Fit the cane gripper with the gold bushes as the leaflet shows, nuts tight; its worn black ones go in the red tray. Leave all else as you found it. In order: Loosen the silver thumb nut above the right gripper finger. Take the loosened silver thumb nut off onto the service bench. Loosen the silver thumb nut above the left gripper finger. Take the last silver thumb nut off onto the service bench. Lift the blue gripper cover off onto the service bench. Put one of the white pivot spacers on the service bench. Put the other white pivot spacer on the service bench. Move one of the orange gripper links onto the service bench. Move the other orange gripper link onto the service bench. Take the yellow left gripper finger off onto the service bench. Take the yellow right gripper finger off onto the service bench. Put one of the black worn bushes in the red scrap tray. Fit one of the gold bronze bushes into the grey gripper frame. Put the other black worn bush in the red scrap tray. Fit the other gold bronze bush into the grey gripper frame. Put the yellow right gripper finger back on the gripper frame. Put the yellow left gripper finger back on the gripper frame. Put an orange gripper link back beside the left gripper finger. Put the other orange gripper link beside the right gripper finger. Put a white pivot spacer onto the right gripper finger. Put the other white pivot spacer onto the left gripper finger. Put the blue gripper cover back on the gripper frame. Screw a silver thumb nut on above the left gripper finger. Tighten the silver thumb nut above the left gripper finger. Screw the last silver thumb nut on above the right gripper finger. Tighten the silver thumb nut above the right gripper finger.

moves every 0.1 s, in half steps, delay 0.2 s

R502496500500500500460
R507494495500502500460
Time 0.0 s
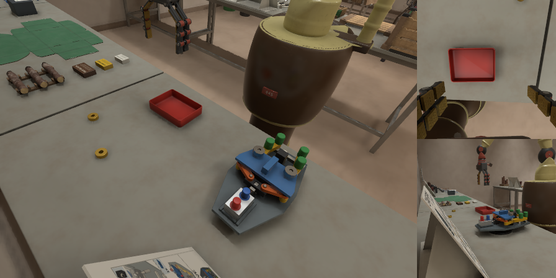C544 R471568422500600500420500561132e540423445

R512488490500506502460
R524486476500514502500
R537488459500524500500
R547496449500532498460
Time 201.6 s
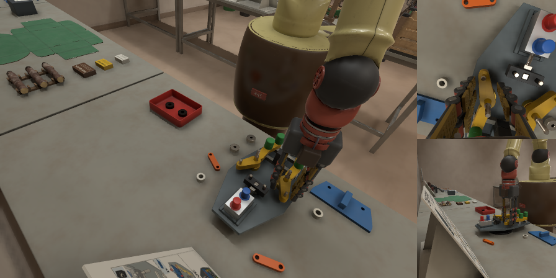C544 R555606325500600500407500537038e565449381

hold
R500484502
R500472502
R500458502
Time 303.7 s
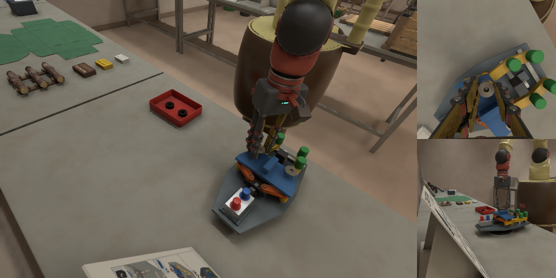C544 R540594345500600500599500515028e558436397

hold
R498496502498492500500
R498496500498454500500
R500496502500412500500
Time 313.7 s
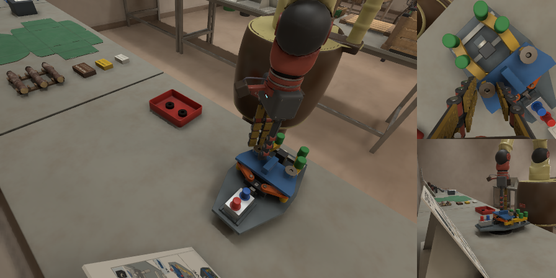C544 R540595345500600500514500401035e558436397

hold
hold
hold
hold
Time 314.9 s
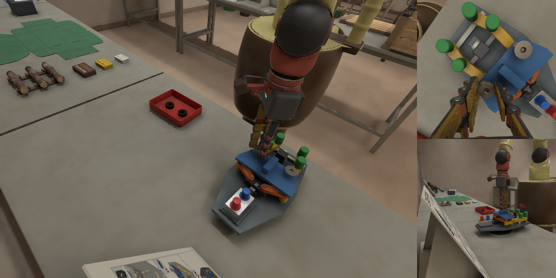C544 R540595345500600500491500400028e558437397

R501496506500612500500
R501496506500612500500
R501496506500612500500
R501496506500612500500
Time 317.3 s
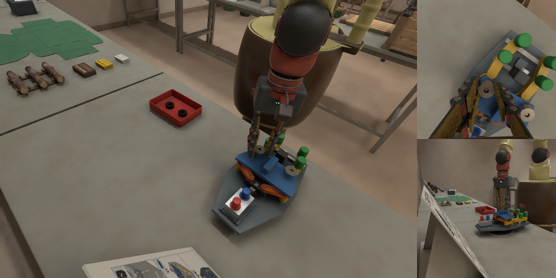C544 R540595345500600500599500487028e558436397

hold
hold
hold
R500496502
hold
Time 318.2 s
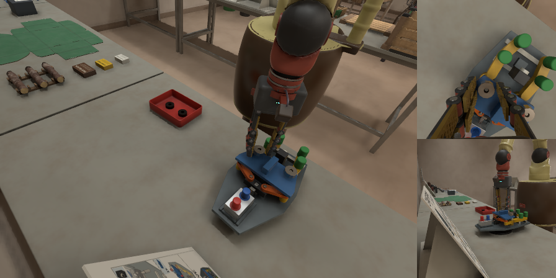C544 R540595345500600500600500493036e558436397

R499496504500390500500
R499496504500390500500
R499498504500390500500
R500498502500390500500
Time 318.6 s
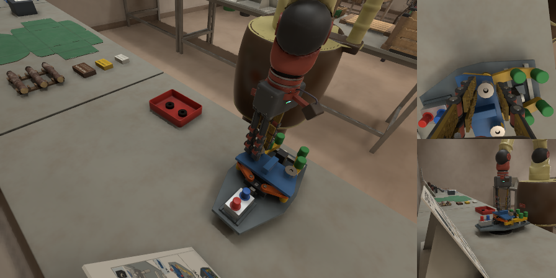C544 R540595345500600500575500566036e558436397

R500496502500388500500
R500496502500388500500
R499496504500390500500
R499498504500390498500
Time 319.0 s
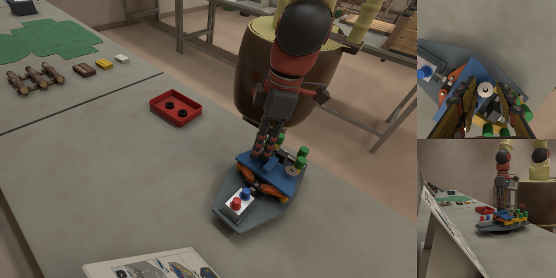C544 R540595345500600500502500600036e558436397

R500496502500390500500
R500496502500390500500
R500496502500390500500
R500498502500390500500
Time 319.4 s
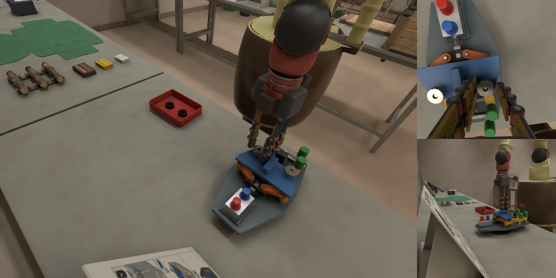C544 R540595345500600500427500569036e558436397

R500498502498390500500
R499496504498390500500
R499496504500390500500
R500496502500390500500
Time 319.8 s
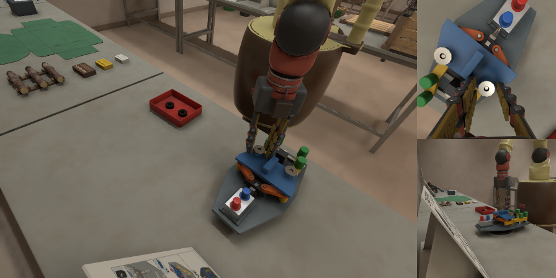C544 R540595345500600500400500493036e558436397

R500498502500390500500
R500496502500390502500
R502496502498388500500
R502496500498388500500
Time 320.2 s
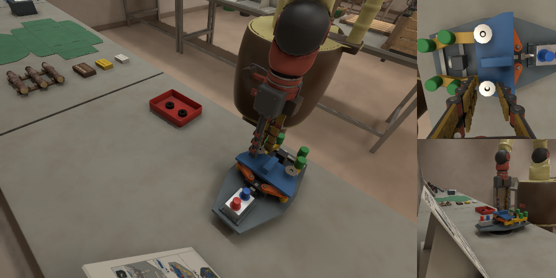C544 R540595345500600501438501422036e557436397

R500498502500398500500
R500498502500436500500
hold
hold
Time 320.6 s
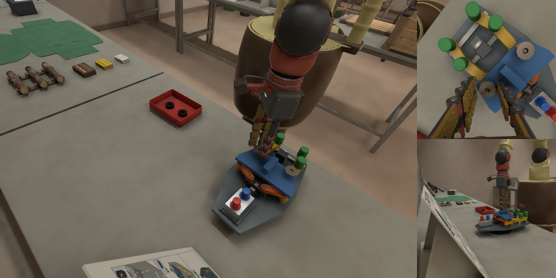C544 R540595345500600501510500400036e558436397

R499496504500500500481
hold
R500496502
hold
hold
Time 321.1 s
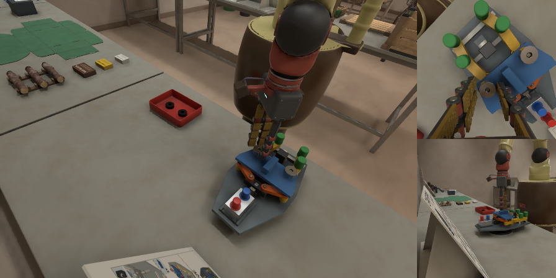C544 R540595345500600500514500401036e558436397

hold
hold
hold
hold
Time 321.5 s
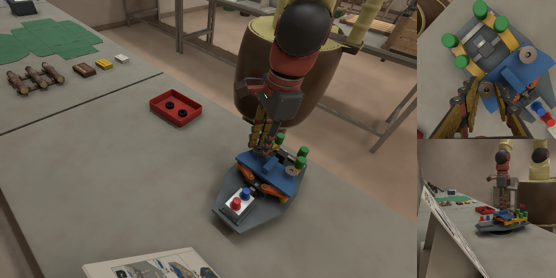C544 R540595345500600500514500401029e558436397

hold
R501496506500546500500
R501496506500592500500
R501496506500610500500
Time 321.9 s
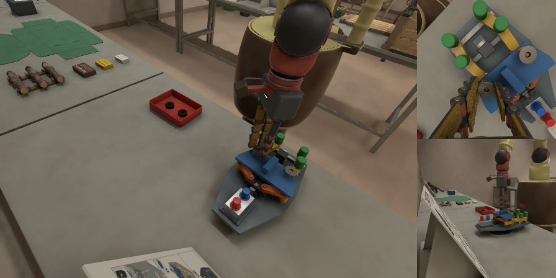C544 R540595345500600500514500401028e558436397

R501496506500612500500
R501496506500612500500
R501496506500612500500
R501496506500612500500
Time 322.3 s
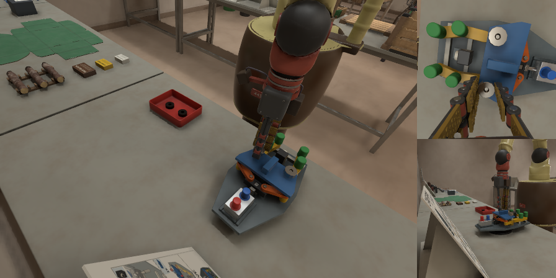C544 R540595345500600500443500418028e558436397

R501496506500612500500
R501496506500612498500
R501496506500612498500
R501496506500612498500
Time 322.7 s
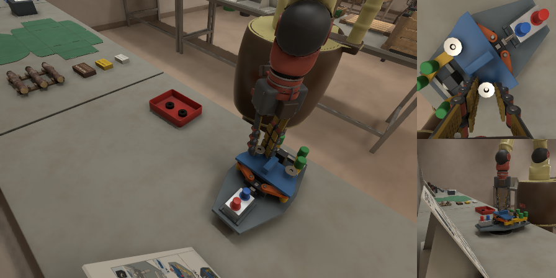C544 R540595345500600500401500486028e558436397

R501498506500612498500
R501498506500612498500
R503498507500612498500
R503498507500612498500
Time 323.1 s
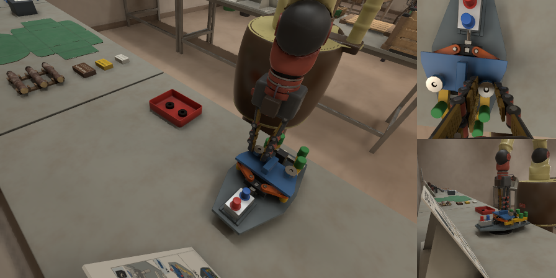C544 R540595345500600499423500564028e558436397

R503498505500612498500
R501498504500612498500
R501498504500612498500
R501498504500612498500
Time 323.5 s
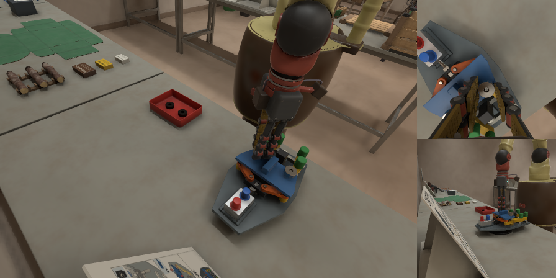C544 R540595345499600500495500600028e558436397

R501498504500612500500
R501498504500612500500
R501498504500612500500
R501498504500610500500
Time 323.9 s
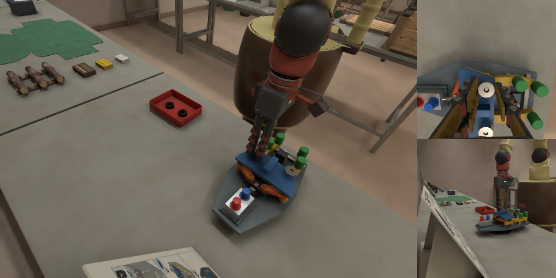C544 R540595345500600500571500570028e558436397

R501498504500602500514
R501498504500564500507
R501498504500524500500
hold
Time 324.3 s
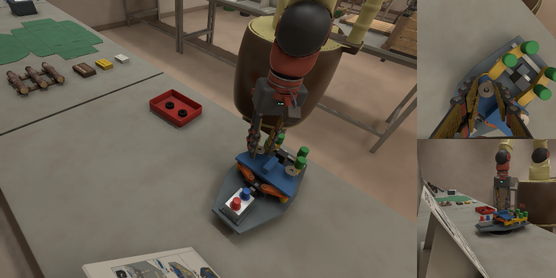C544 R540595345500600500600500497028e558436397

hold
hold
R498496502498492500500
R498496502498454500500
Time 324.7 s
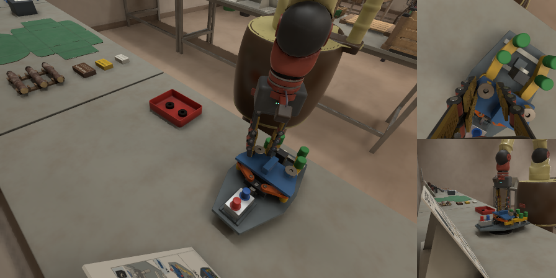C544 R540595345500600500599500486035e558437396

R499496504500412500500
R499496504500392500500
R499496504500390500500
R499496504500390500500
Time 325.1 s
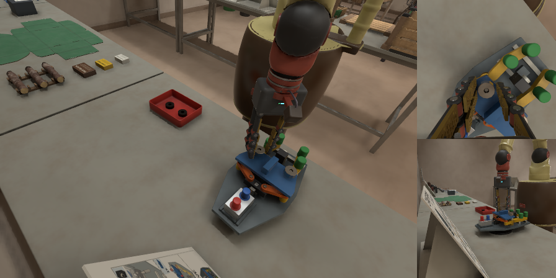C544 R540595345500600500598500520035e558436397

R499496504500390500500
R500496502500390500500
R500498502500390500500
R500498502500388500500
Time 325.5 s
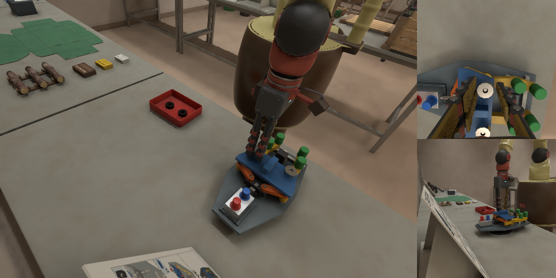C544 R540595345500600500552500586035e558436397

R500496502500388500500
R500496502498390500500
R499496504498390500500
R499498504500390500500
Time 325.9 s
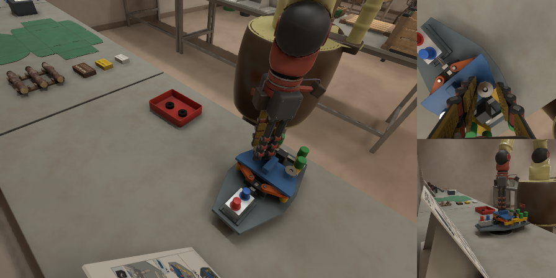C544 R540595345500600500471500596035e558436397

R500498502500390500500
R500498502500390500500
R500496502500390500500
R499496504500390500500
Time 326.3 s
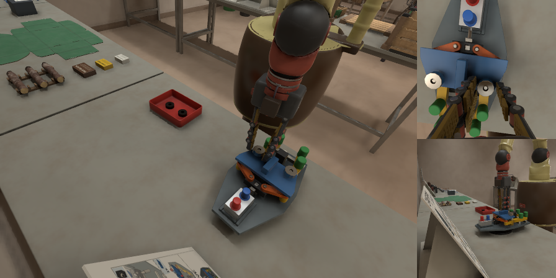C544 R540595345500600500410500543035e557437397

R500496502498390500500
R500496502498390500500
R500496502500390502500
R500496502500390502500
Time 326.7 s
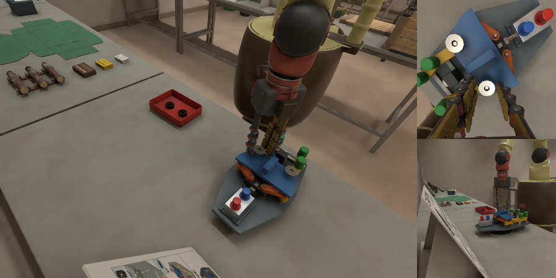C544 R540595345501600500407501463035e557437397

R502498502500388500500
R502498502498390500500
R502496502498398500500
R500496502500436500500
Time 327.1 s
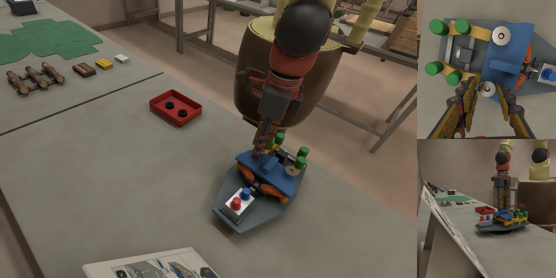C544 R540595345500600500465500406035e558437397

R500496502500476500500
hold
R500496502500502500482
hold
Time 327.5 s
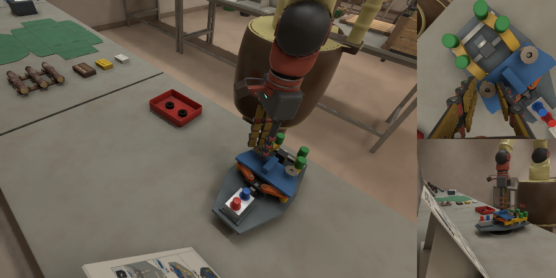C544 R540595345500600500514500401035e558437397

hold
hold
hold
hold
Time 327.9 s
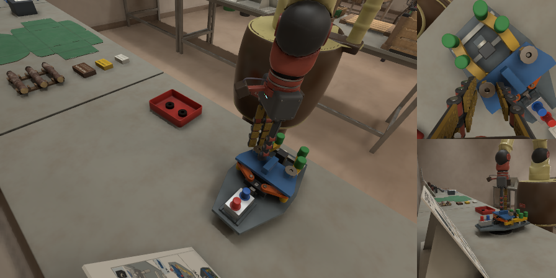C544 R540595345500600500514500401035e558437397

hold
hold
hold
hold
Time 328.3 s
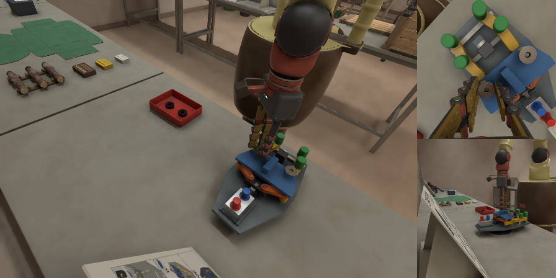C544 R540595345500600500513500401029e558437397

R499498506500542500500
R499498506500586500500
R499498506500602500500
R501498506500604500500
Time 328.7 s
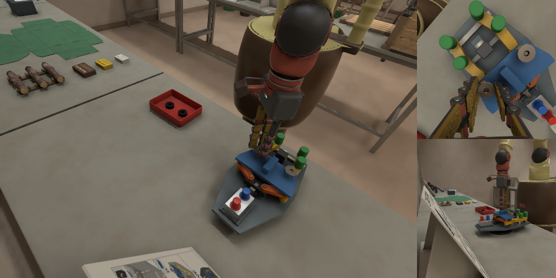C544 R540595345500600500502500400028e558437397

R501498506500606500500
R501498506500606500500
R501498506500604498500
R501498508500604498500
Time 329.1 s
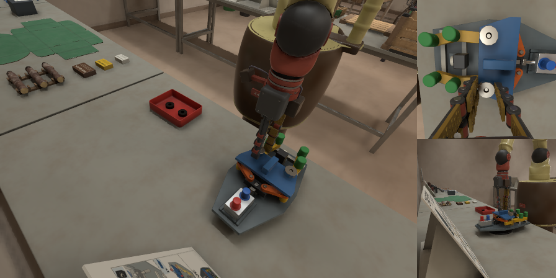C544 R540595345500600500431500427028e558436397

R501498508500604500500
R501498506502604498500
R503498507502606498500
R503498507500606498500
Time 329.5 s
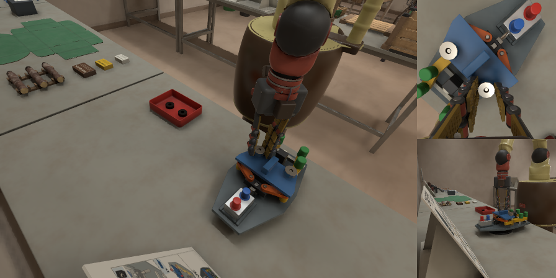C544 R540595345500600499400500496028e558436397

R503498507500604498500
R503498507500604498500
R503498507500606498500
R503498507500606498500
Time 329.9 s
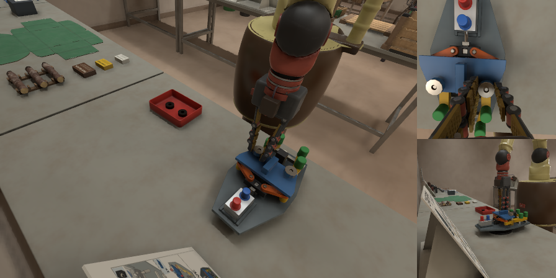C544 R540595345499600500426500567028e558436397

R503498507500606498500
R503498505500606498500
R503498505500606498500
R501498504500606498500
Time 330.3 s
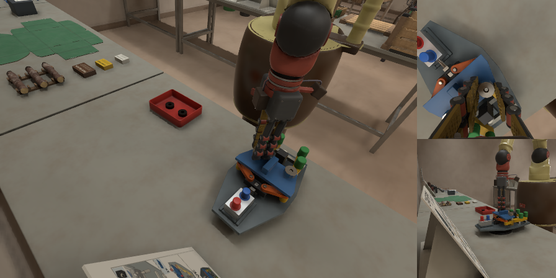C544 R540595345499600500495500600028e558436397

R501498504500606498500
R501498506500608500500
R501498506500608500500
R499498508500600500500
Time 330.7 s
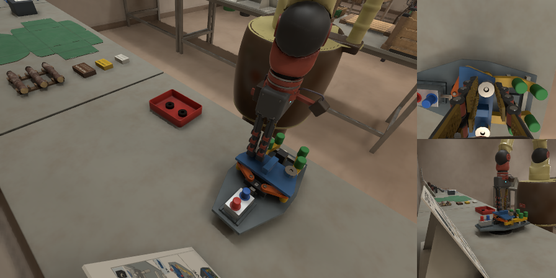C544 R540595345500600500566500576029e558437397

R501498506500564500500
R501498504500526498500
hold
hold
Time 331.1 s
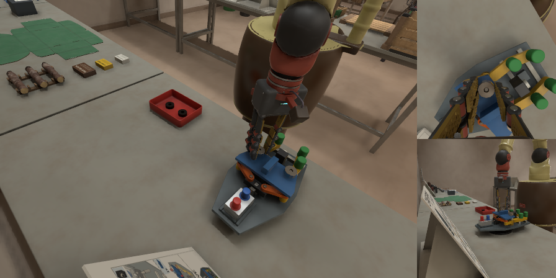C544 R540595345500600499598500521029e558436397

R501498504502502500515
R501498504502502500510
hold
hold
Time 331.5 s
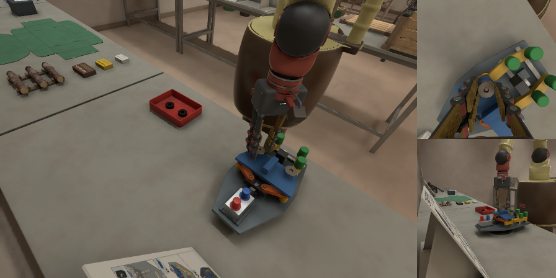C544 R540595345500600500598500518028e558437397

hold
hold
R500496502498500500500
hold
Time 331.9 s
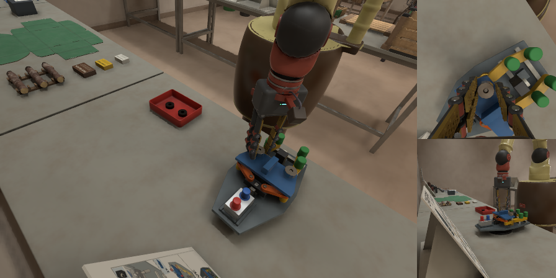C544 R540595345500600500598500518036e558437396

hold
hold
R500476502
R500454502500500500540
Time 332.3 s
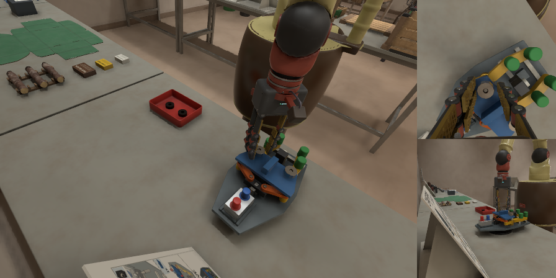C544 R540595345500600500598500518038e558437397

R500434502500500500540
R499424504500500500540
R498414502500500500540
R500414502502500500539
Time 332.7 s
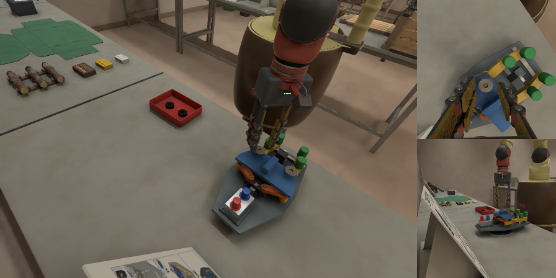C544 R540587345500600500598500518038e559432401

R500430500
R500452500500500498500
R500476502
hold
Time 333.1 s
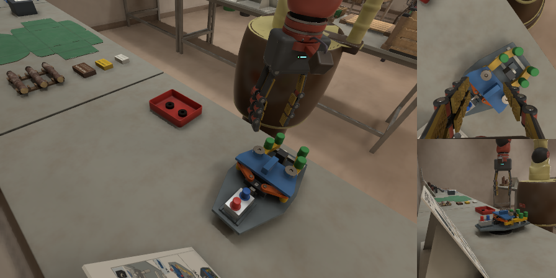C544 R540570345499600500598501517065e563423411

hold
R500496502
hold
hold
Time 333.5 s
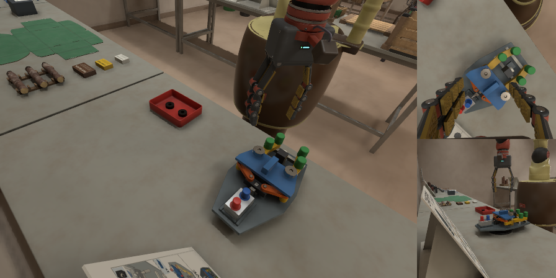C544 R540568345500600500598500517080e563422413

hold
hold
hold
hold
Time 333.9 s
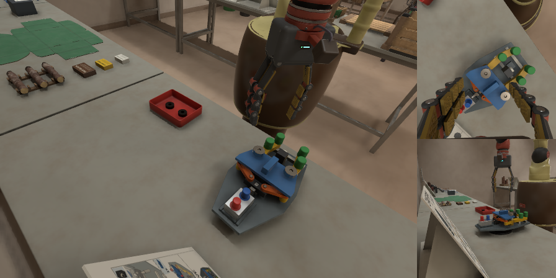C544 R540568345500600500598500517080e563422413

hold
hold
hold
hold
